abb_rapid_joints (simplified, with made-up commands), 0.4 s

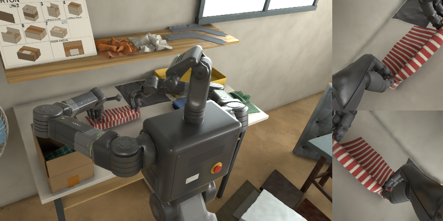R joints 71 30 -77 88 48 -65 47, 574 -95 886, -4 -1 -100, 97 24 -4, 0, tips 14 35 125, 21 49 125, 4 49 126, -13 47 122, -28 49 110. L joints 88 32 -102 88 58 -53 57, 574 106 886, -4 1 -100, -97 24 4, 0, tips 16 -37 125, 24 -51 126, 4 -50 126, -13 -47 121, -28 -49 109. Torso joints 305. Base. Camera -507 483 1805, 65 -47 -60, -52 -85 10
T_ROB_R: MoveAbsJ [71.2,30.3,-77.4,87.9,47.8,-65.5,46.6], v10, fine, tool0;
T_ROB_R: g_MoveTo 0.0;
T_ROB_R: Set_thumb [14.3,35.3,124.9];
T_ROB_R: Set_index [20.7,48.9,125.0];
T_ROB_R: Set_middle [4.3,49.0,125.9];
T_ROB_R: Set_ring [-12.9,47.0,121.9];
T_ROB_R: Set_little [-28.0,48.8,109.6];
T_ROB_L: MoveAbsJ [87.9,31.9,-102.1,88.5,57.6,-52.9,56.7], v10, fine, tool0;
T_ROB_L: g_MoveTo 0.0;
T_ROB_L: Set_thumb [16.5,-37.2,124.9];
T_ROB_L: Set_index [23.6,-50.8,125.9];
T_ROB_L: Set_middle [4.1,-49.7,125.7];
T_ROB_L: Set_ring [-12.8,-47.2,121.4];
T_ROB_L: Set_little [-27.9,-48.9,109.2];
Set_torso [305.3];
Set_base [0.0,0.0,0.0];

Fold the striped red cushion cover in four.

T_ROB_R: MoveAbsJ [72.9,24.0,-76.9,73.1,54.2,-64.1,36.6], v150, fine, tool0;
T_ROB_R: Set_thumb [16.5,55.8,117.6];
T_ROB_R: Set_index [19.7,38.0,120.1];
T_ROB_R: Set_middle [4.7,43.9,123.2];
T_ROB_R: Set_ring [-12.9,46.9,121.9];
T_ROB_L: MoveAbsJ [87.5,25.8,-102.1,73.9,68.1,-51.4,44.3], v150, fine, tool0;
T_ROB_L: Set_thumb [16.7,-56.5,117.9];
T_ROB_L: Set_index [20.2,-38.3,120.7];
T_ROB_L: Set_middle [4.6,-43.7,122.6];
T_ROB_L: Set_ring [-12.8,-47.1,121.4];
T_ROB_L: Set_little [-27.7,-49.6,109.2];
Set_base [0.0,-0.2,0.0];
